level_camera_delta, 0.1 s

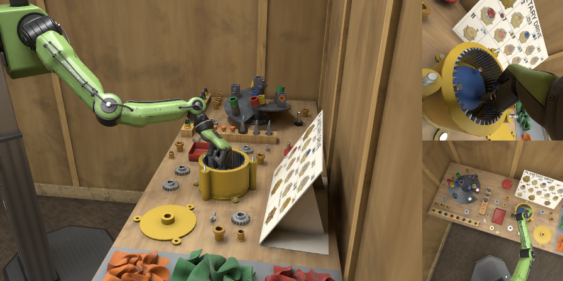R 6 693 1199, -15 93 -34, 91 0 -42, 7, tips 16 31 124, 16 61 125, 6 45 62, -10 43 56. Base. Camera 782, -1 44 90, 100 2 0

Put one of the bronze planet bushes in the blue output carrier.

R500505501500498500493t502509498i501491497m500500500r500500500 B500500500
